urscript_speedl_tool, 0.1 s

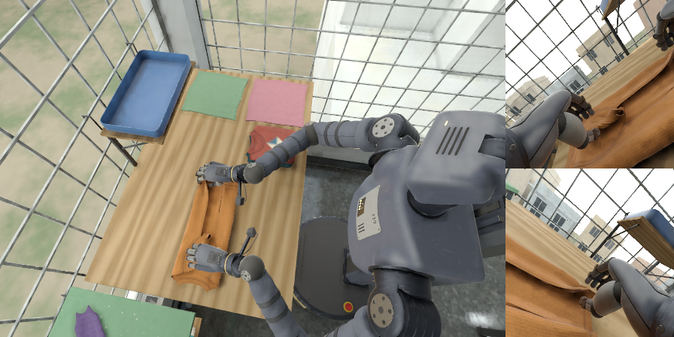R -197 903 404, -48 87 9, -86 -49 16, 26, tips 15 26 124, 21 68 125, 4 67 125, -12 66 122, -28 67 109. L -191 896 144, -45 88 13, 85 47 -23, 27, tips 15 -26 124, 20 -68 125, 4 -68 125, -12 -66 121, -28 -69 109. Base. Camera 934, -2 89 46, 100 2 0

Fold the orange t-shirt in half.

speedl(in_tool([-0.004, -0.004, -0.011, 0.00, 0.00, 0.00]), a=5) # right
rq_move(189) # right
set_thumb([0.000, 0.000, 0.000]) # right
set_index([0.000, 0.000, 0.000]) # right
set_middle([0.000, 0.000, 0.000]) # right
set_ring([0.000, 0.000, 0.000]) # right
set_little([0.000, 0.000, 0.000]) # right
speedl(in_tool([0.000, 0.000, 0.000, 0.00, 0.00, 0.00]), a=5) # left
rq_move(190) # left
set_thumb([0.000, 0.000, 0.000]) # left
set_index([0.000, 0.000, 0.000]) # left
set_middle([0.000, 0.000, 0.000]) # left
set_ring([0.000, 0.000, 0.000]) # left
set_little([0.000, 0.000, 0.000]) # left
set_base([0.000, 0.000, 0.00])
